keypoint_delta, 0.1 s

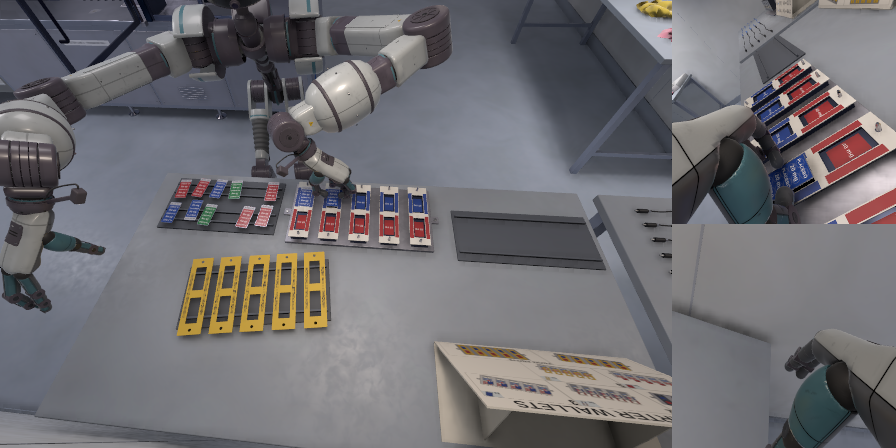R -595 601 290, 0 100 0, -44 0 -90, 119, tips 21 -14 152, 30 130 154, 6 130 155. L -28 726 605, -1 100 2, -100 -1 7, 15, tips 24 -33 134, 26 -81 135, 9 -55 80. Base. Camera 761, -2 82 57, 100 3 0

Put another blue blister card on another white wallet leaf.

R500500500t500500500i500500500m500500500 L500506499514499501484499503t500497499i501504499m500501501 B500500500
